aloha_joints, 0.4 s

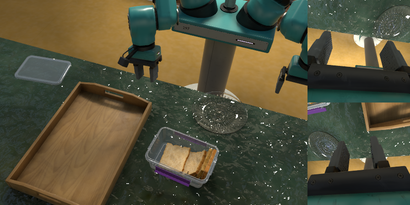R joints -12 39 97 -21 36 32, 693 -152 961, 21 17 -96, -7 -98 -19, 42. L joints -5 34 86 -22 64 15, 673 304 1041, 0 0 -100, 0 -100 0, 94. Camera 1385 130 1687, -61 -23 -76, -36 93 1
[-0.081, 0.592, 1.501, -0.392, 1.110, 0.268, 1.00, -0.214, 0.686, 1.688, -0.373, 0.625, 0.556, 0.45]

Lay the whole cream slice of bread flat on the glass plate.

[-0.081, 0.592, 1.501, -0.391, 1.110, 0.267, 1.00, -0.219, 0.859, 1.478, -0.307, 0.522, 0.542, 0.45]
